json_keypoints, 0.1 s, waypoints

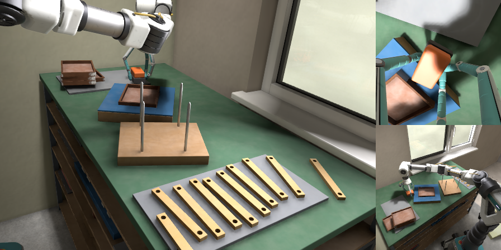R 571 -514 860, -6 4 -100, 21 -98 -6, 35, tips 0 -43 199, 4 13 194, -5 14 194. Base. Camera -731 -482 1290, 88 -17 -44, -15 -99 8
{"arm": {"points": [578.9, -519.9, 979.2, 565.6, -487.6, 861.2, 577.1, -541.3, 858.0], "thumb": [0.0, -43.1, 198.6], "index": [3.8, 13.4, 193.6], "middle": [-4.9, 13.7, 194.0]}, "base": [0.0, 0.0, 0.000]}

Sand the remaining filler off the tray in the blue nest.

{"arm": {"points": [582.2, -518.7, 979.1, 568.7, -493.7, 860.8, 579.9, -532.7, 858.2], "thumb": [0.0, -8.5, 190.7], "index": [-6.2, -4.5, 186.6], "middle": [5.0, -12.2, 186.0]}, "base": [-0.3, 0.5, 0.000]}
